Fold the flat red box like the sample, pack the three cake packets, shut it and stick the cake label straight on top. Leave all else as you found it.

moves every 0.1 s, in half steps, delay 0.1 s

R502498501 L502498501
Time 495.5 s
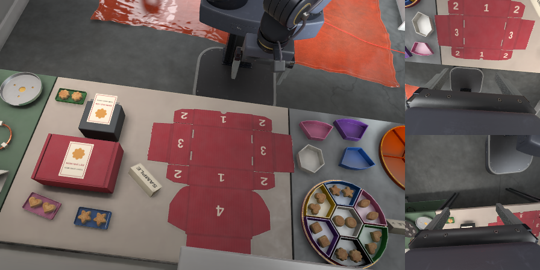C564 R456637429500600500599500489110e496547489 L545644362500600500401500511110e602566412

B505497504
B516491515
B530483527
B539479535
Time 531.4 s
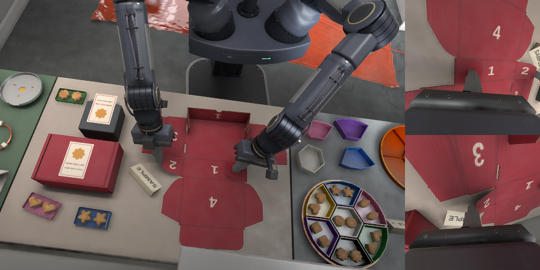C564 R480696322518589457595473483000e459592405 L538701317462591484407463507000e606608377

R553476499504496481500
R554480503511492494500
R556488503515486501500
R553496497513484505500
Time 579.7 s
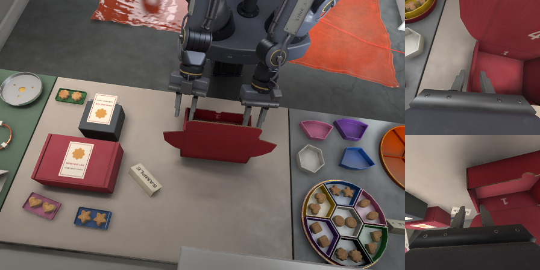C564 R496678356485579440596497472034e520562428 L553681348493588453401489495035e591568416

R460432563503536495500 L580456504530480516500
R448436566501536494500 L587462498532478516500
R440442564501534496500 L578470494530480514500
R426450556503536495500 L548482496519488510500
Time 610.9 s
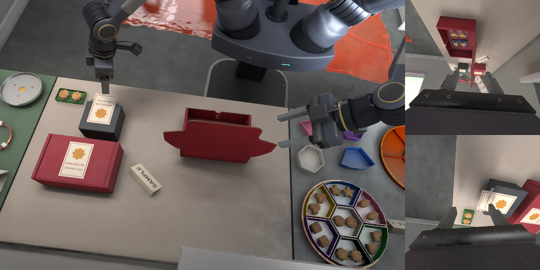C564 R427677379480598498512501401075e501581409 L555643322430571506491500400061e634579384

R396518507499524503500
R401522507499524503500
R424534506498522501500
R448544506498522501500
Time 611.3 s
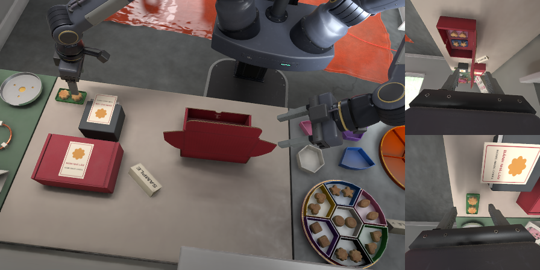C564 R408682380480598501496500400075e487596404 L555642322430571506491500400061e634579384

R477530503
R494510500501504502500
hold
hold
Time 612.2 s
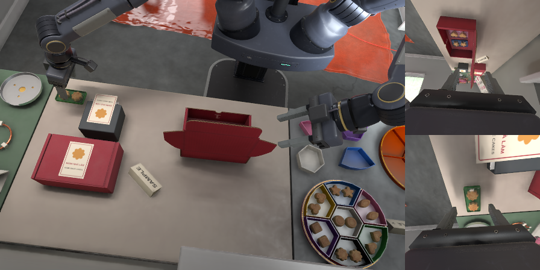C564 R403687381479598503489500401075e484600403 L555642322430571507491500400061e634579384

hold
R490536502500500500497
R480570504
R481574506
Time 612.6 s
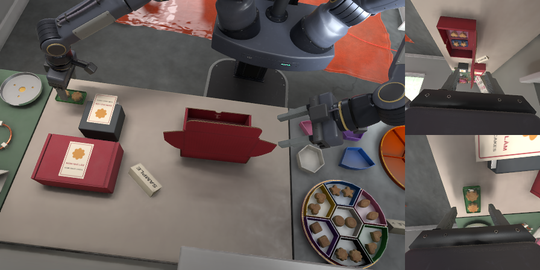C564 R400697381480598503488501401072e481606402 L555643322430571507491500400061e634579384

R488550503498500501497
R496524502
R500504500498500501497
hold
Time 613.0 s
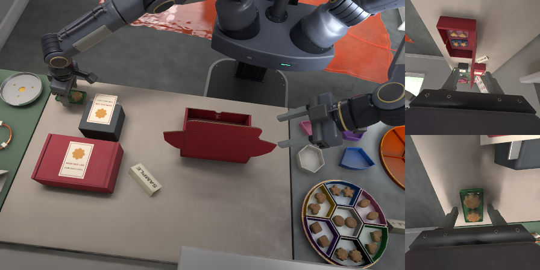C564 R399702381479598502488500401066e478611402 L555642322430571506491500400061e634579384

R501498502500500500497
hold
R503498501500500500497
hold
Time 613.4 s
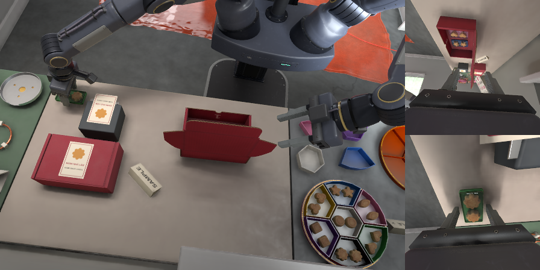C564 R399702381480598502488500401060e478611402 L555642322430571507491500400061e634579384

R503496501500500500497
hold
R501498502500500500497
hold
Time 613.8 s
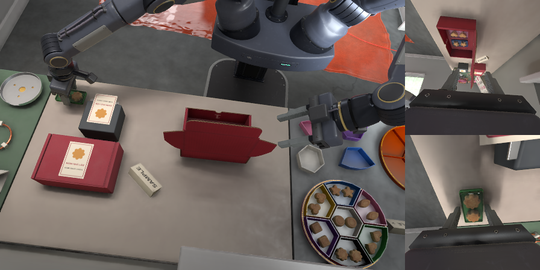C564 R399702381480598503488500401054e478611402 L555642322430571507491500400061e634579384

R503498501500500500497
hold
R503496501500500500497
hold
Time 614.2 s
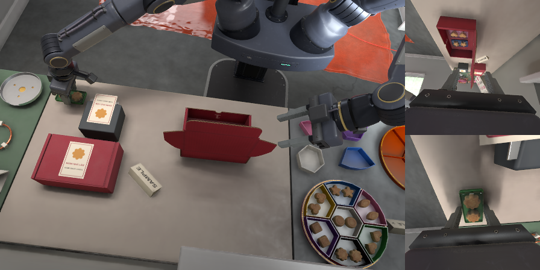C564 R399702381480598503489500401049e478611402 L555643322430571507491500400061e634579384

R501496502499500503497
hold
R503498501500500500500 L503498501
hold
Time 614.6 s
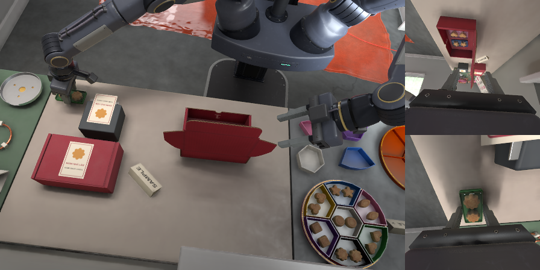C564 R399702381479598502488500401048e478610402 L555642322430571506491500400061e634579384

hold
R507468501
R519440503e524462501
R539426514500496500500e541436504
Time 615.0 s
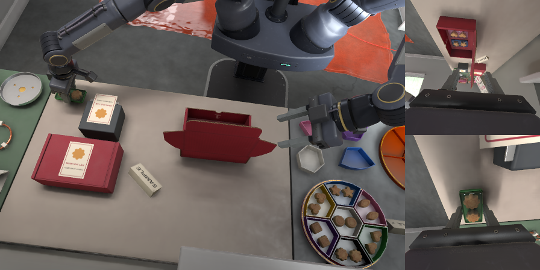C564 R401696381479598502488500401048e481606402 L555643322430571507491500400061e634579384

R557434526500490500500
R568440532500478500500
R577446533500466500500
R581454527500462500500
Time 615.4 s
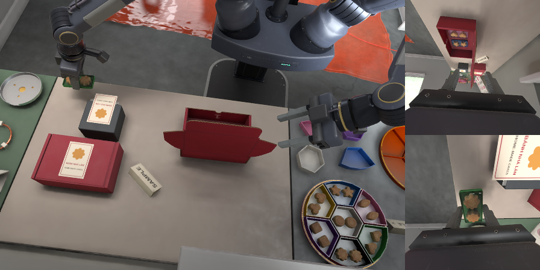C564 R414684387479598499505500400048e492587409 L555642322430571507491500400061e634579384

R586464514500462500500
R589476495502462499500
R591484479502462499500
R592490470502462499500
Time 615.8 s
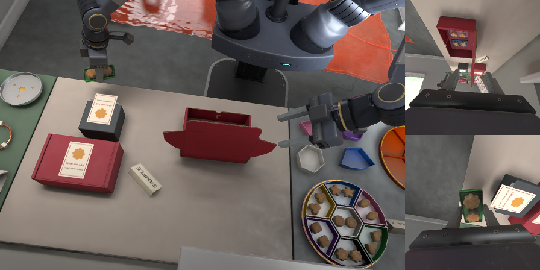C564 R433678386480598493533500406048e502574418 L555642322430571507491500400061e634579384

R590492466500464500500
R590494466500462500500
R590494466500462500500
R590494466500462500500
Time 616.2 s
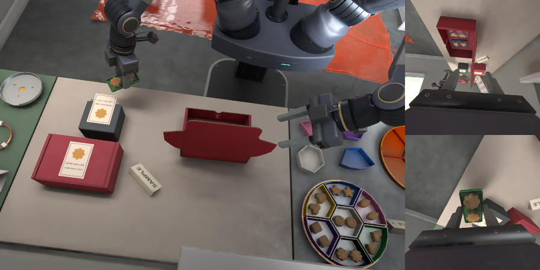C564 R453677379483598488558500419048e509568424 L555642322430571507491500400061e634579384

R592494466500462500500
R587496465500462500500e527490508
R588498463499462498500e525494503
R586500462499464498500
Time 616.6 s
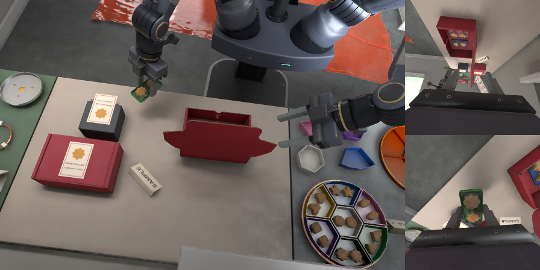C564 R472677371487598483579500439048e515566426 L555643322430571507491500400061e634579384

R587502459500462500500
R586504457500462500500
R586504457500462500500
R586504457500462500500
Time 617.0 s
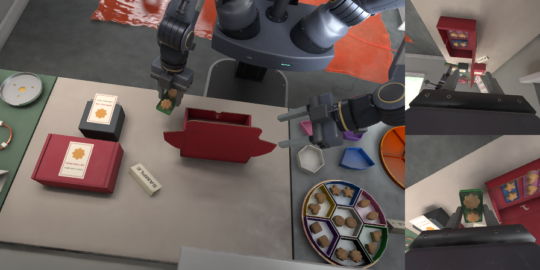C564 R491678361492598481593500464048e519566424 L555642322430571507491500400061e634579384

R587504459500462500500
R587504459499466498500
R586506457499472498500
R584508458500482500500
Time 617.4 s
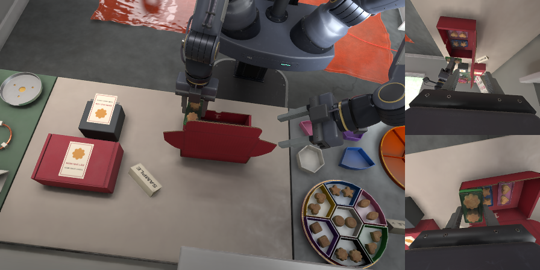C564 R509679352497598479599500488048e524567420 L555642322430571506491500400061e634579384

R581514460
R565538468
R543562480
R522564491
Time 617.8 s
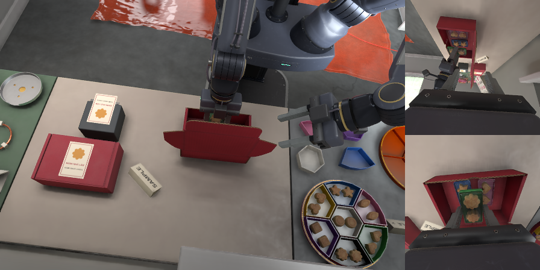C564 R523687345498598480600501491048e532573410 L556642322429571506491500400061e634579384

R506554500
R499540503
R499526503499500498510
R501512502
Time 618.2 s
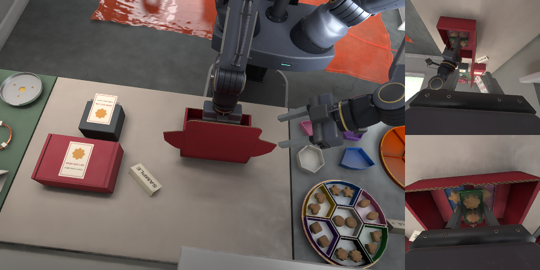C564 R524697344498598480600500491048e532577404 L556642322429571506491500400061e634579384

hold
hold
R498496501
R500484504
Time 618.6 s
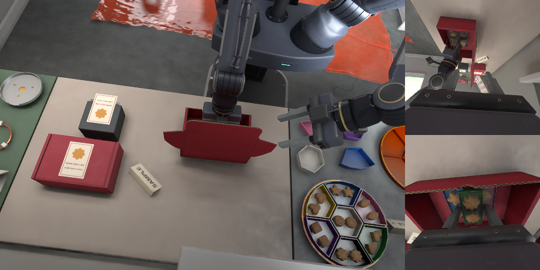C564 R524697344498598479600500491058e532578404 L556642322429571507491500400061e634579384

R499472507
R500478506
R502490504
hold
